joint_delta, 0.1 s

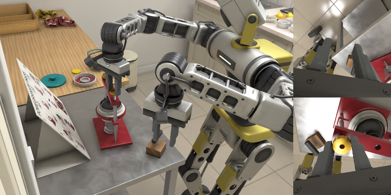R joints 105 9 -90 60 -78 99 -156, 525 -34 262, 0 0 -100, 48 -88 0, 29. L joints 114 51 -94 88 105 -104 -97, 465 280 293, 0 0 -100, 69 -72 0, 36. Torso joints 441. Base. Camera 719 794 803, -30 -77 -56, -94 33 4

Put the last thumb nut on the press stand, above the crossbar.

R503508492516507493507490 L502499501498501497500500 T498
